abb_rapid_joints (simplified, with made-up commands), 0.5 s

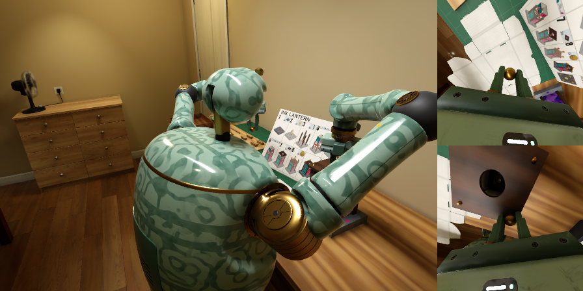R joints 139 18 -118 97 152 -88 65, 477 -64 223, -1 1 -100, 43 -90 -1, 24. L joints 143 61 -123 90 149 -117 105, 500 406 244, -1 -1 -100, 66 -75 0, 24. Torso joints 257. Base. Camera -220 -542 660, 45 80 -39, 86 -51 -6
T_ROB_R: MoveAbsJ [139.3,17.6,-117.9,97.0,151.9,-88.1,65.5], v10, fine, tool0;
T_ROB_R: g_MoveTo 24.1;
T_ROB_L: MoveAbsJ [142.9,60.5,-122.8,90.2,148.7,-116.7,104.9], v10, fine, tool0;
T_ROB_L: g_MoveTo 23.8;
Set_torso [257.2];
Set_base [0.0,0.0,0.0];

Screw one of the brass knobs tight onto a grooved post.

T_ROB_R: MoveAbsJ [139.5,17.6,-118.2,96.9,152.1,-87.8,94.6], v10, fine, tool0;
T_ROB_R: g_MoveTo 15.0;
T_ROB_L: MoveAbsJ [143.0,60.6,-122.8,90.2,148.8,-116.8,104.9], v10, fine, tool0;
T_ROB_L: g_MoveTo 0.1;
Set_base [0.2,-0.2,0.0];
